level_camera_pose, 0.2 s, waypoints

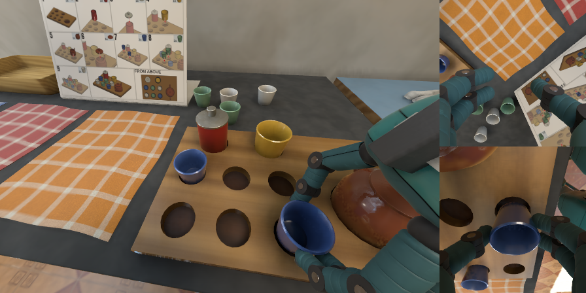R 96 169 50, -29 96 3, -10 0 -99, 40, tips 0 -28 146, 12 27 146, -12 30 146. L -231 -45 274, 0 100 1, -61 -1 79, 38, tips 0 28 146, 12 -27 147, -12 -27 147. Base. Head 9 46. Camera 1035, 0 72 70, 100 0 0
R524542262471596503490500401040t500500500i500500500m500500500 L442489318500600501439499579038t500500500i500500500m500500500 B500500500 E500500

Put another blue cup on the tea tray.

R524543262471596503490500401025t500511497i500493499m500490498 L442489318500600502439499579038i500499501
